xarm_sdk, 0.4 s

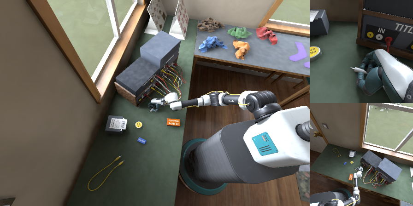R 487 -464 -4, 37 33 -87, 67 -75 0, 0, tips 18 35 106, 20 56 108, 6 43 66, -10 40 59, -21 39 54. Base. Camera 601 32 1054, -13 -46 -88, -98 20 3
arm.set_servo_cartesian([487.1, -464.2, -4.0, 179.9, -30.0, 41.8])
arm.set_gripper_position(0)
arm.move_thumb(18.1, 35.0, 105.8)
arm.move_index(20.1, 56.4, 108.0)
arm.move_middle(6.1, 43.4, 66.3)
arm.move_ring(-10.0, 39.7, 59.0)
arm.move_little(-20.9, 39.2, 53.7)
base.move(0.0, 0.0, 0.0)

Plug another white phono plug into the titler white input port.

arm.set_servo_cartesian([484.4, -468.0, -0.5, 172.4, -24.7, 46.1])
arm.move_thumb(19.0, 43.9, 101.8)
arm.move_index(20.1, 46.3, 103.0)
arm.move_middle(6.1, 44.5, 62.8)
arm.move_ring(-10.5, 41.5, 56.7)
arm.move_little(-21.0, 40.5, 51.7)
base.move(-0.2, 0.3, 0.0)
